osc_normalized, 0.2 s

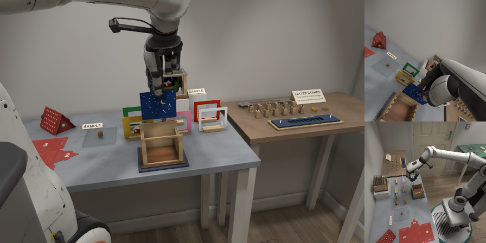R 498 -185 215, 6 -1 -100, 100 2 6, 0, tips 21 56 176, 34 74 178, 8 74 178, -14 60 80, -31 59 72. Base. Camera -224 -147 450, 89 -14 -43, -16 -99 -2

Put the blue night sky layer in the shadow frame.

[-0.048, 0.016, -0.002, 0.000, 0.000, 0.000, 1.00, 0.000, 0.000, 0.000, 0.000, 0.000, 0.000, 0.000, 0.000, 0.000, 0.000, 0.000, 0.000, 0.000, 0.000, 0.000, 0.000, 0.000, 0.000]
